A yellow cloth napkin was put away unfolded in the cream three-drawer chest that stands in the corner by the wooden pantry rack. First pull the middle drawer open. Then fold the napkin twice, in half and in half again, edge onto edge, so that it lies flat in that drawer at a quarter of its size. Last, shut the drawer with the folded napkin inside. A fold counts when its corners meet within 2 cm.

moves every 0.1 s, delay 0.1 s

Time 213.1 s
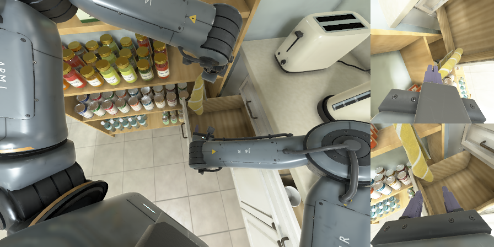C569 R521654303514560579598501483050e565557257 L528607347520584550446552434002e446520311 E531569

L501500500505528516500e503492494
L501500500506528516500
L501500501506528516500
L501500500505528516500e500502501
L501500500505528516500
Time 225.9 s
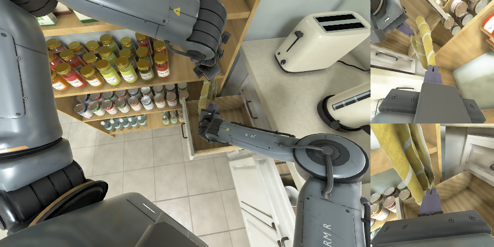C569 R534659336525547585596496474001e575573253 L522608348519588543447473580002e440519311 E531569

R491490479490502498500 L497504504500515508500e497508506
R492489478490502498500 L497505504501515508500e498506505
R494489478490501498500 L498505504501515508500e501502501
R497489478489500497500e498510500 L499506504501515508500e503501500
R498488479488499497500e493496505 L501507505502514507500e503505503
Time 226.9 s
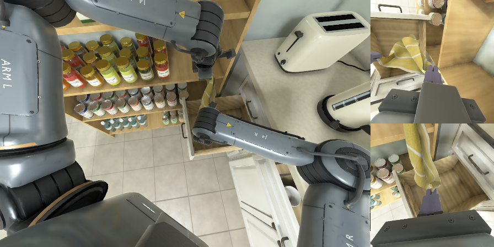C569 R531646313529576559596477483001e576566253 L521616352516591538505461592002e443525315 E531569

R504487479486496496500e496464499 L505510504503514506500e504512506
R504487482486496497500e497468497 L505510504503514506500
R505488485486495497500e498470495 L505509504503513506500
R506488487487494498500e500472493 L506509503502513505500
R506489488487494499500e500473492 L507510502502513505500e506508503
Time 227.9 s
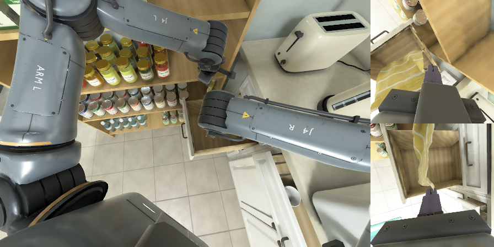C569 R537632297527594522593469518001e573535247 L528627356517591539556459572002e451533317 E531569

R504493494492496500500e495486496 L504506501502508503500e503507503
R503495496494497499500e494489497 L503504501501506502500e501509504
R502497497e494492498 L502503501501504501500e500507503
R501498499499499500500e497496499
Re500498499
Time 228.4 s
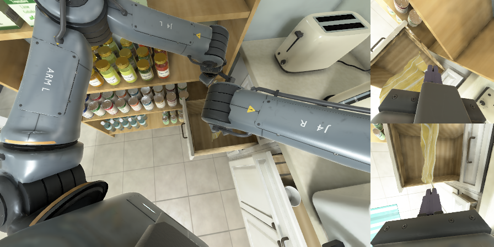C569 R539629294527595513592470527001e571529245 L530629356518590539566460563002e451536318 E531569

hold
L500500500500500501500
hold
hold
hold
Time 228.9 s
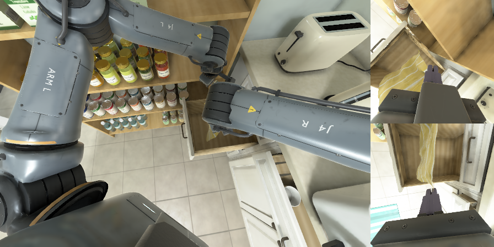C569 R539629295527595513592471527001e571529245 L530629356517590539566460563002e452536318 E531569

hold
hold
hold
hold
hold
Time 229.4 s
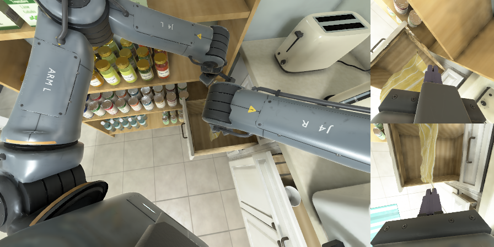C569 R539629295527595513592470527001e571529245 L530629356517590539566460563002e452536318 E531569

hold
hold
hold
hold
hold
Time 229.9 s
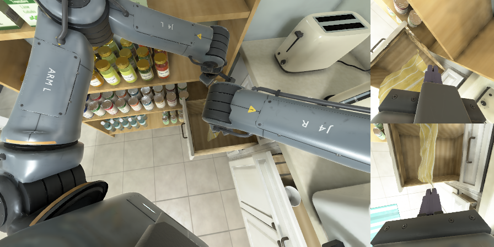C569 R539629295527595513592471527001e571529245 L530629356517590539566460563002e452536318 E531569

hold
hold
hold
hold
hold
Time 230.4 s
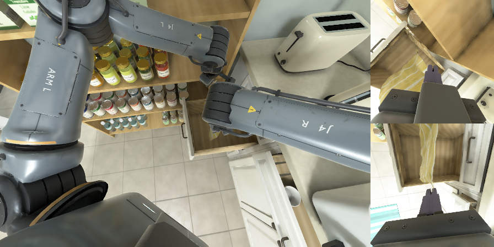C569 R539629295527595513592470527001e571529245 L530629356517590539566460563002e452536318 E531569

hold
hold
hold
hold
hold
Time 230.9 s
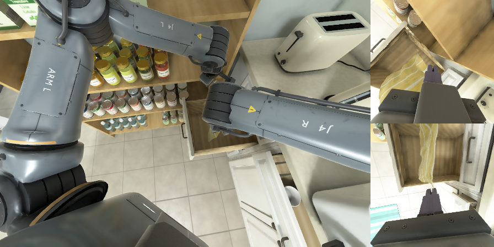C569 R539629295527595513592470527001e571529245 L530629356517590539566460563002e452536318 E531569

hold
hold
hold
R500500499499500500500
R501500499e495494499 L500500501500501500500
R502500499499500500500e493491498 L501500503
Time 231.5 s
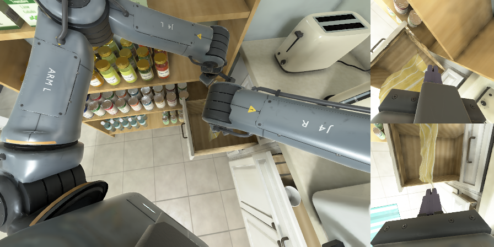C569 R539629294527596512592471527001e570528244 L530629356517590539566460563002e452536318 E531569

R502500498498501500500e494493499 L501500504501502501500
R503500497498501499500e496497500 L502500504502502502500
R503500497498500499500e498499500 L502500505502502501500
R503500497497500500500 L502500505502502501500
R503500497497501500500 L501500506502502501500
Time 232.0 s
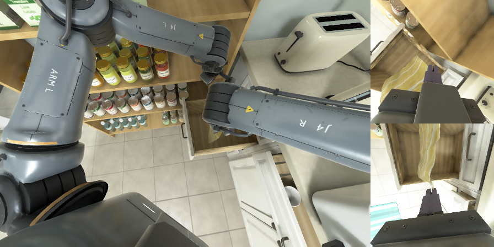C569 R540629293528596508592471527001e568526244 L531629359517590541570460560002e453536318 E531569

R503500497497501500500 L502500505501502501500
R502500497 L501500504501502501500
R502500498499500499500 L501499503501502501500
R502500499499500499500
L501500501
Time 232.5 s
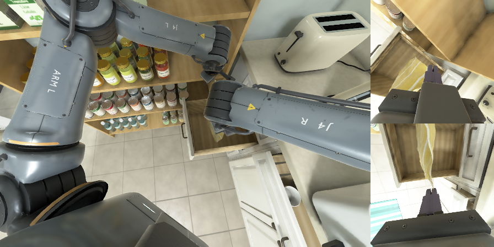C569 R542629292529596504592471527001e568526244 L532629361517589542572460557002e454536318 E531569

R500500500
hold
hold
hold
hold
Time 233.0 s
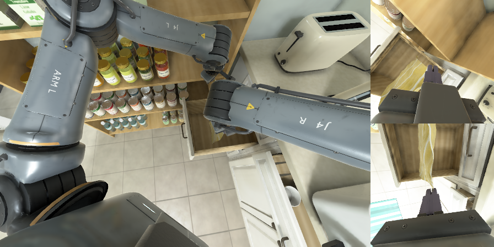C569 R542629292529596504592471527001e568526244 L532629361517589542572460557002e455536318 E531569

hold
hold
hold
hold
R500502500 L500501500
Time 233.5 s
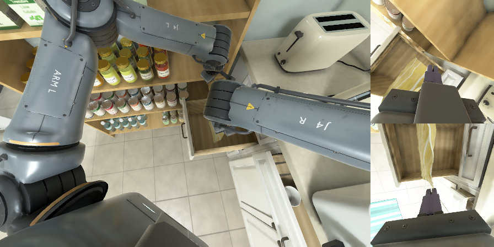C569 R542629292529596504592471527001e568526244 L532629361517589542572460557002e455536318 E531569

R500506500e500506500 L500506500e500507500
R500513500e500513499 L500513500e500514500
R500519499e500519499 L499519499e500520500
R500523500e500522501 L500523500e500523501
R500526500e500524502 L500526500e501524501
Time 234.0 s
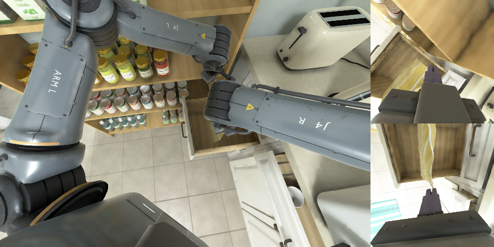C569 R542630292529596504592471527001e568527245 L532630361517589542572460557002e455537318 E531569

R500525500e500523502 L500525500e501523501
R500520500e500520500 L500521500e500520500
R500518500e500519499 L500518500e500519499
R500520500e500520499 L500520500e500521500
R500522500e500521500 L500522500e500522500
